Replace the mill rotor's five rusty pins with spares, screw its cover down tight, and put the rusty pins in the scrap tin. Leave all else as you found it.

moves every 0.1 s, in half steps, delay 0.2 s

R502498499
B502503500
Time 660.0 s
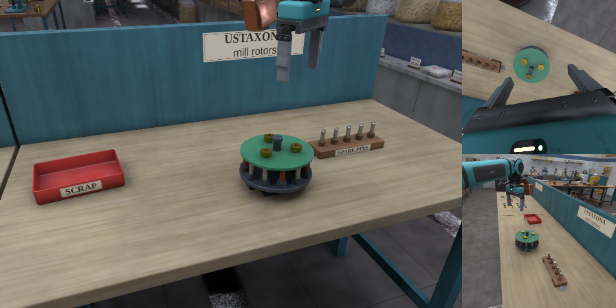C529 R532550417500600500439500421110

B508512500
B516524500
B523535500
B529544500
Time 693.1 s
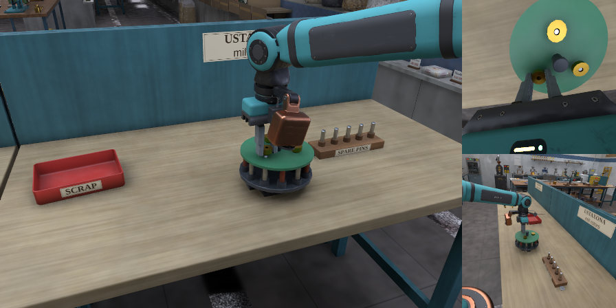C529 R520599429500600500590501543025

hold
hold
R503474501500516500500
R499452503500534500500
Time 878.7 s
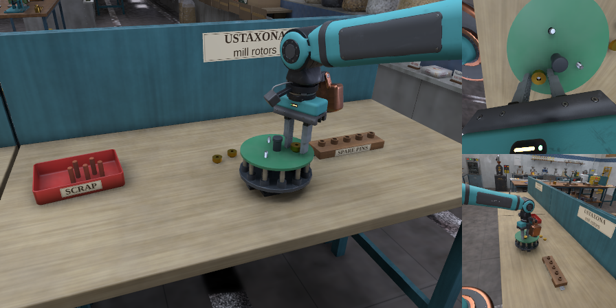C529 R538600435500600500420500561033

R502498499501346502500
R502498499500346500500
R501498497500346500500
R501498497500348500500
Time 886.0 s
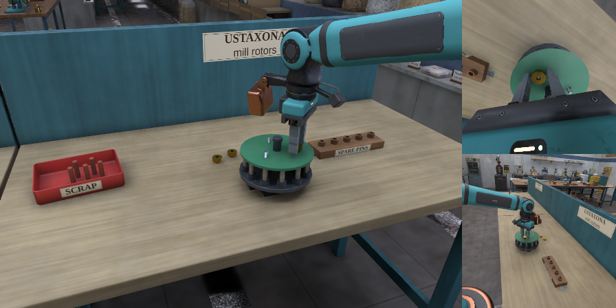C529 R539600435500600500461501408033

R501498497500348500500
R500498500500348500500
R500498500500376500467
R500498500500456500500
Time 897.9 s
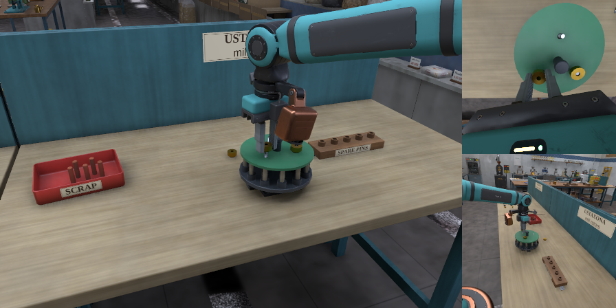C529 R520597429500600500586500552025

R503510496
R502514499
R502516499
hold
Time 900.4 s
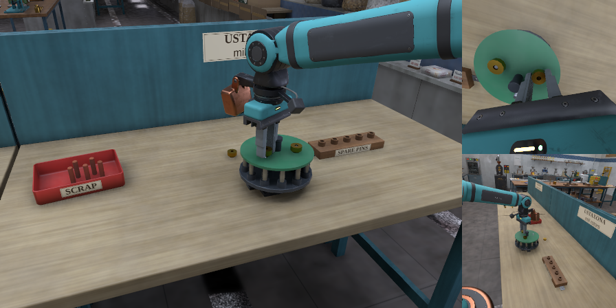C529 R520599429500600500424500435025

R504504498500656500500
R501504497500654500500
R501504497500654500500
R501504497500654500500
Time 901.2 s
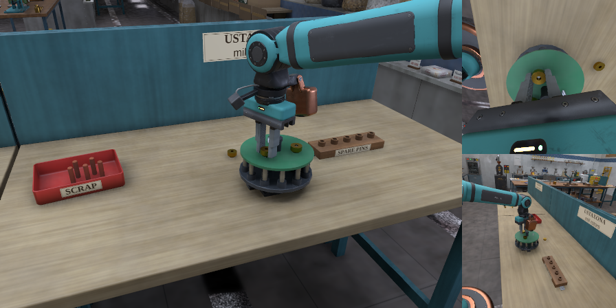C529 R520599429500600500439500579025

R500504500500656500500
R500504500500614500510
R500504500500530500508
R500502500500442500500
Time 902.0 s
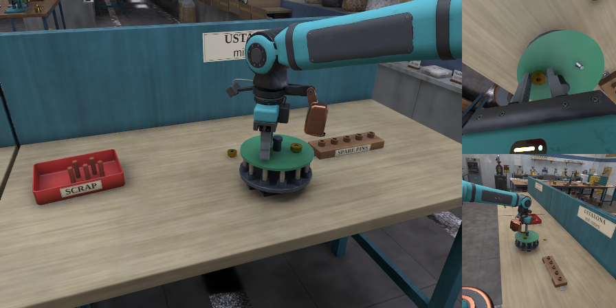C529 R520600429501600500513500599033

R502496499500346500500
R502498499500346500500
R502498499500346500500
R502498499500348500500
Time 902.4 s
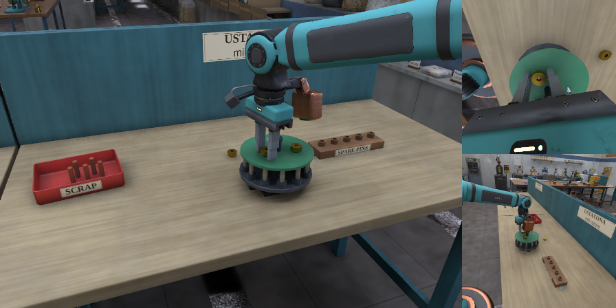C529 R520600429500600500438500579033

R502498499500348500500
R502496499500348500500
R501496497500346500500
R501496497500346500500
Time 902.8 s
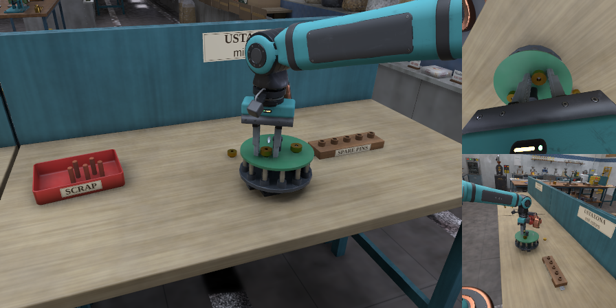C529 R520600429501600500400501509033

R501498497500346500500
R502498499498348501500
R502498499498348501500
R502498499498348501500
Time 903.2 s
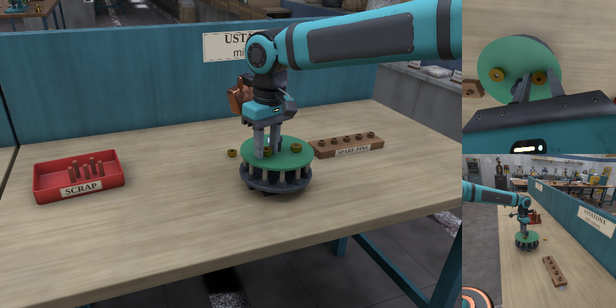C529 R520600429501600501425501433033

R502498499500346500500
R502498499500346500500
R502498499500346500500
R502496499500348500500
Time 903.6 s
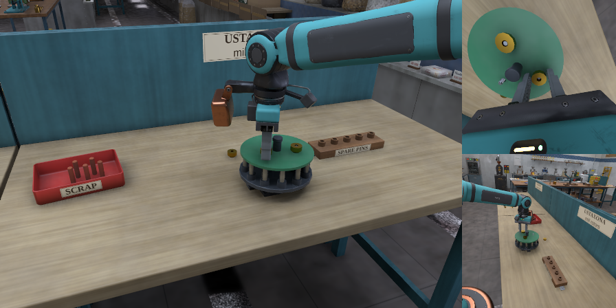C529 R520600429500600500497500400033

R500498500500348500500
R500498500500348500500
R499498498500346500500
R501498497499346498500
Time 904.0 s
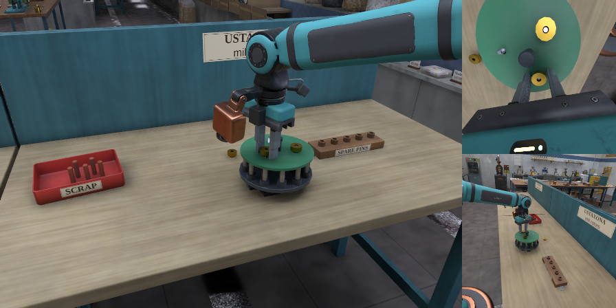C529 R520600429500600501570500429033

R501496497499346498500
R502496499499352498467
R502498499500420500500
R502498499500508500500
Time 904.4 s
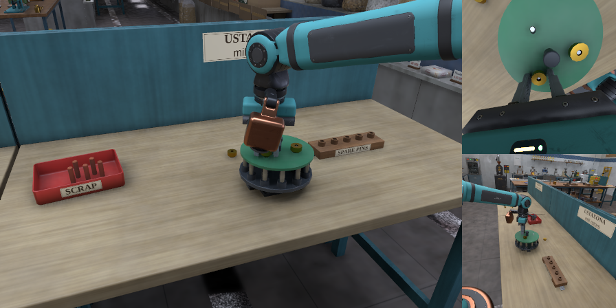C529 R520600429500600500600500503033

R502498499500590500500
R502498499500632500500
R502498499500648500500
R502498499500652500500
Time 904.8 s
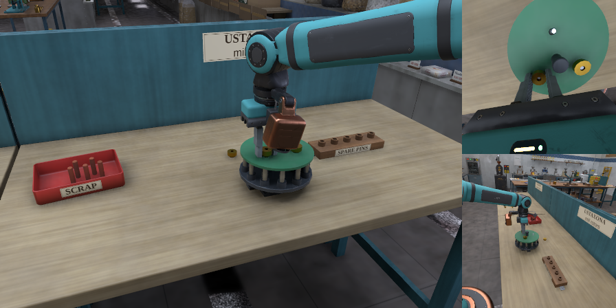C529 R520600429500600500597500523027

R502498499501652502500
R502498499501654502500
R502498499501654502500
R502498499500654500500
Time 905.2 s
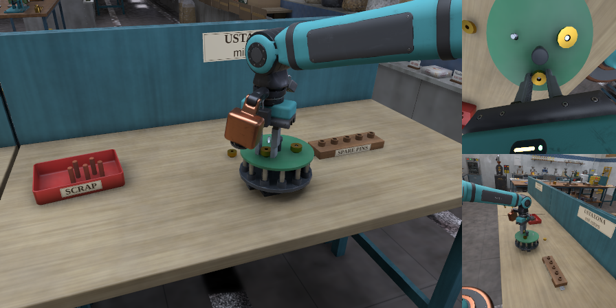C529 R520600429500600500585500447027

R502498499500652500500
R502498499500652500500
R502498499501652502500
R502498499501654502500
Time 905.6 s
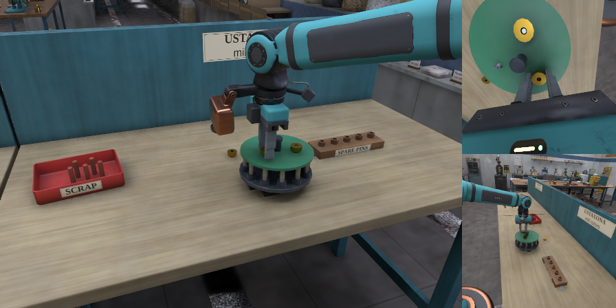C529 R520600429500600500529500404027

R502498499500654500500
R502498499500654500500
R502498499500654500500
R502498499500654500500
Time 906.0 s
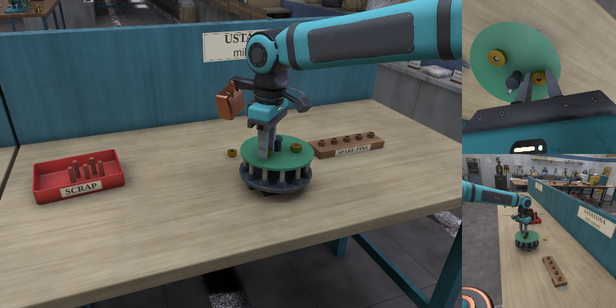C529 R520600429500600500451500413027

R502498499500652500500
R502498499500652500500
R502498499500652500500
R502498499500654500500
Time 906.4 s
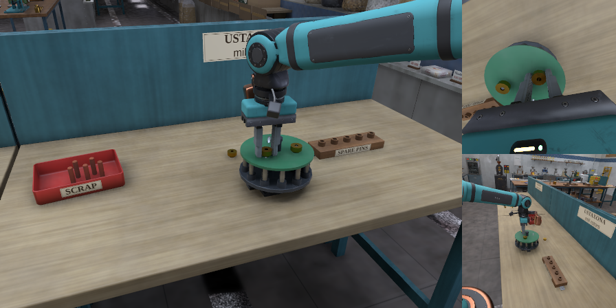C529 R520600429500600500401500487027

R502498499500654500500
R502498499500654500500
R502498499500654500500
R502498499500652500500
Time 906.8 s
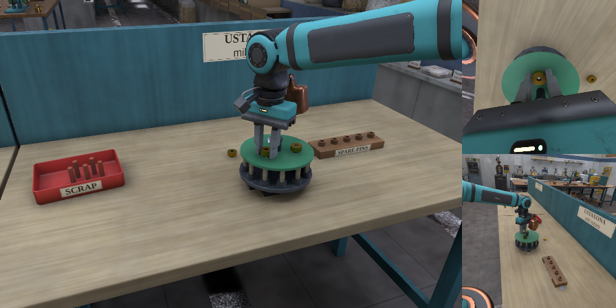C529 R520600429500600500422500563027

R502498499500652500500
R502498499500652500500
R502498499500640500500
R502498499500600500500
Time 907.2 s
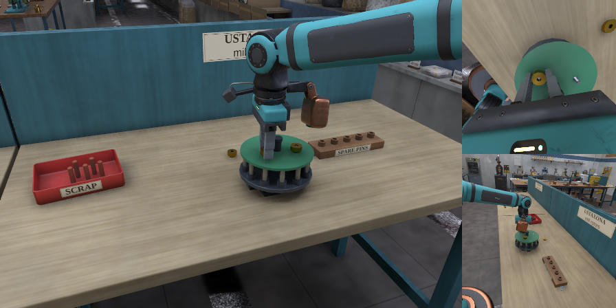C529 R520600429500600500492500600027

hold
R502498499500522500500
hold
hold
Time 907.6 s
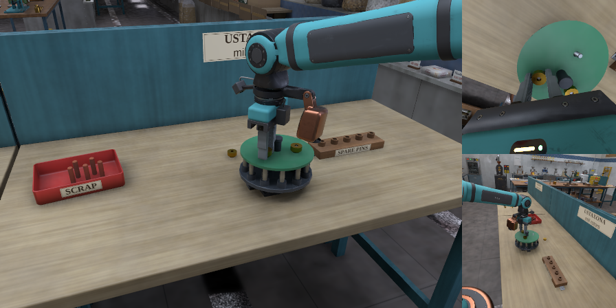C529 R520600429500600500551500586027

hold
R502498499500456500510
R502498499500410500506
R502498499500370500500
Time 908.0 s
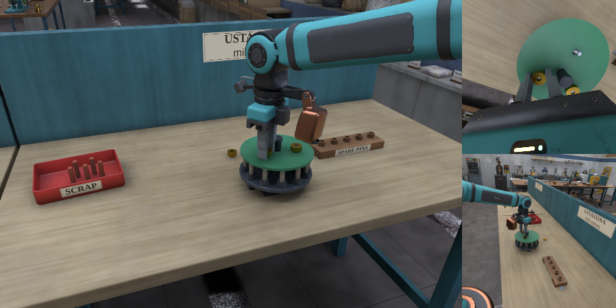C529 R520600429500600500553500585027

R502498504500352500500
R500498500500348500500
R501496497500346500500
R501496497500346500500
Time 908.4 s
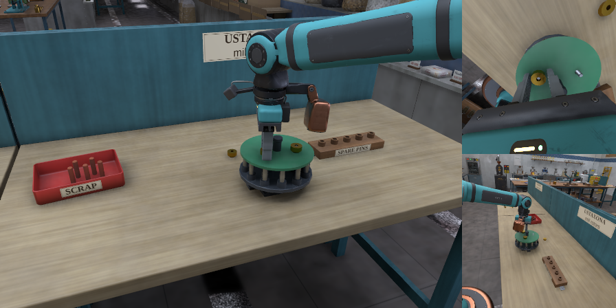C529 R520600429500600500492500600033

R502498499503346501500
R502498499501346502500
R502498499501348502500
R501498497500348500500
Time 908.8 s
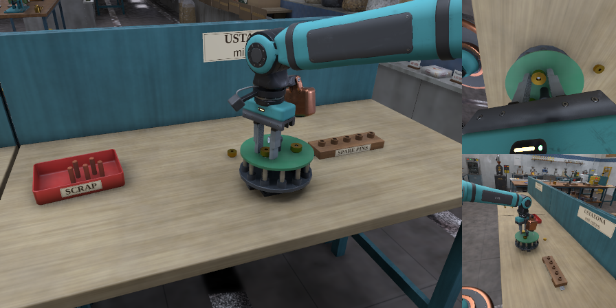C529 R520600429500600500422500563033

R501498497502348499500
R501498497502346499500
R502496499500346500500
R502496499500346500500
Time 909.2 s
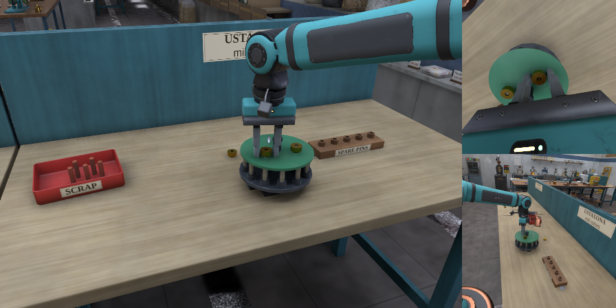C529 R520600429500600500400500497033

R502498499500348500500
R502498499500348500500
R502498499500348500500
R502498499500346500500
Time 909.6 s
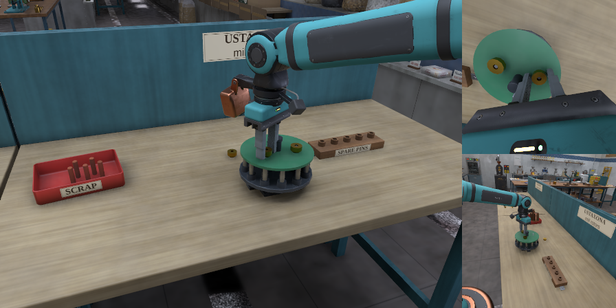C529 R520600429500600500442501419033

R500498500500346500500
R501498497500346500500
R501496497500348500500
R502496499499348498500
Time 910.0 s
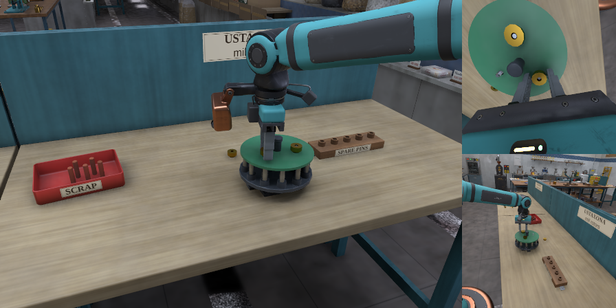C529 R520600429500600501519501402033

R502496499499348498500
R500498500499346498500
R502498499499346498500
R502498499500346500500
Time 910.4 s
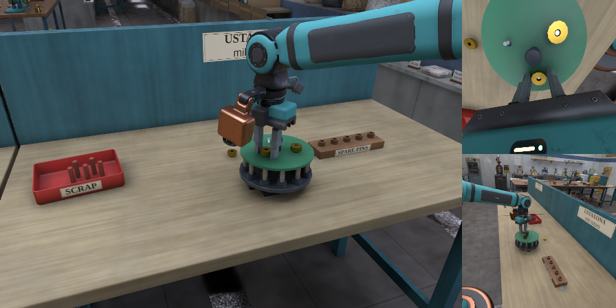C529 R520600429500600501584500446033

R502498499500348500500
R501498497500388500467
R501498497500472500500
R501498497500558500500
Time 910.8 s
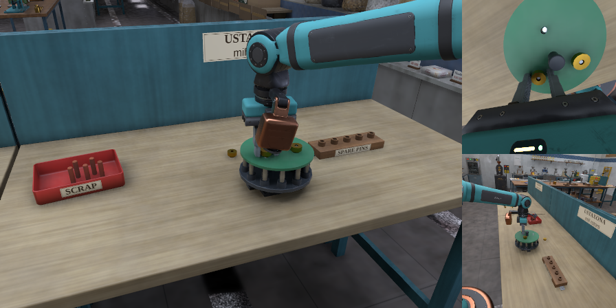C529 R520600429500600501597500525033

R502498499500618500500
R502498499500644500500
R502498499500654500500
R502498499498654501500
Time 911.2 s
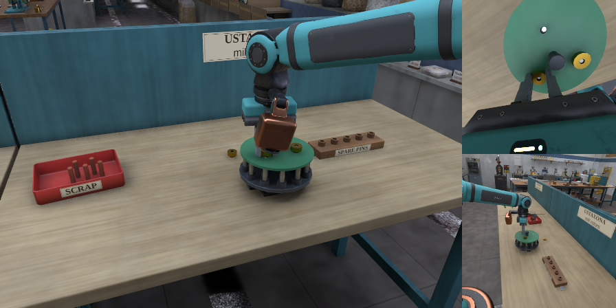C529 R520600429500600501600500503026

R502498499498654501500
R502498499498654501500
R502498499500654500500
R502498499500654500500
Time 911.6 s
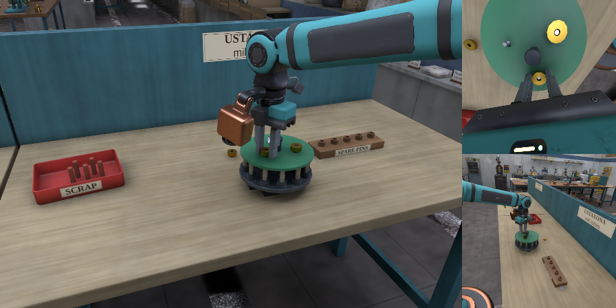C529 R520600429500600500571500429026

R502498499500652500500
R502498499500652500500
R502498499500652500500
R502498499500654500500
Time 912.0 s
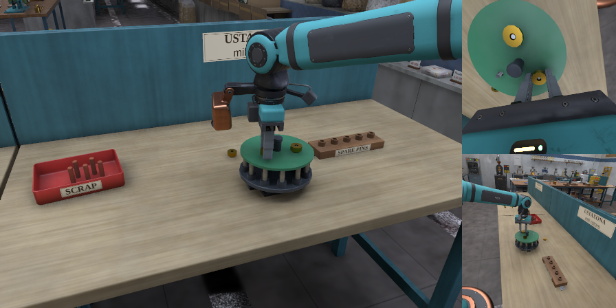C529 R520600429500600500497500400026

R502498499500654500500
R500498500500654500500
R500498500500652500500
R502498499500652500500
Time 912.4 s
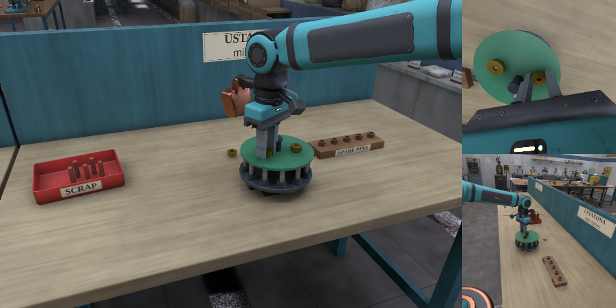C529 R520600429500600500425500434026

R502498499500654500500
R502498499502654499500
R502498499502654499500
R502498499502652499500
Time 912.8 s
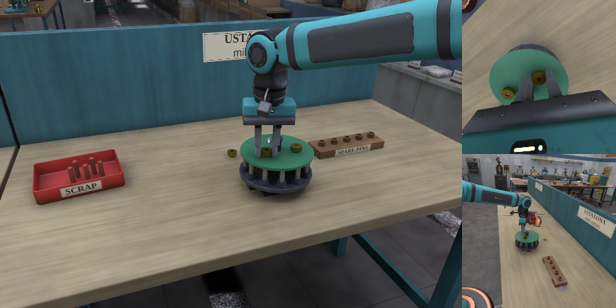C529 R520600429500600500400500509026

R503498501500652500500
R502498499500652500500
R502498499500654500500
R502498499500654500500
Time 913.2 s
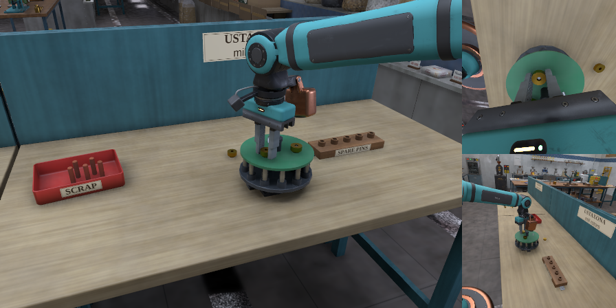C529 R520600429500600500438500578026

R502498499500654500500
R502498499500648500510
R502498499500580500507
R502498499500492500500
